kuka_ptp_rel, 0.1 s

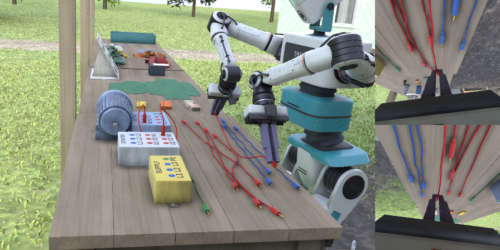R joints 111 24 -129 119 96 -96 7, 341 -276 900, -6 -65 -76, 99 -16 6, 11. L joints 112 40 -126 118 79 -100 -19, 411 342 927, 9 64 -77, -100 7 -5, 11. Torso joints 351. Base. Camera 1062 1375 1369, -33 -90 -29, -94 32 7

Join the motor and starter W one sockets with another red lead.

R: PTP_REL {A1 3.57, A2 4.25, A3 2.09, A4 2.04, A5 1.20, A6 0.28, A7 0.78}
R: GRIP(0.4)
L: PTP_REL {A1 2.15, A2 1.08, A3 3.52, A4 -1.85, A5 4.03, A6 -0.27, A7 -1.07}
L: GRIP(0.0)
